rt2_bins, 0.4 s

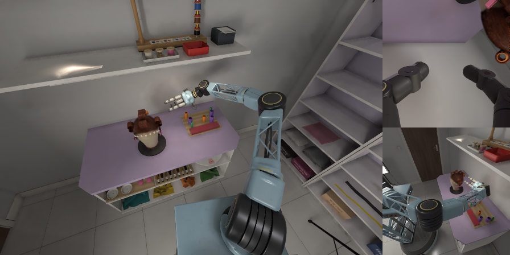R 898 185 223, 11 83 -55, -71 45 54, 50, tips 0 -38 176, 30 125 157, 0 36 178, -30 122 159. Base. Camera 18 191 938, 66 -10 -74, -15 -99 0

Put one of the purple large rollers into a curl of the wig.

0 131 83 101 73 119 76 171 128 128 128 128 128 128 128 128 128 128 128 128 128 128 128
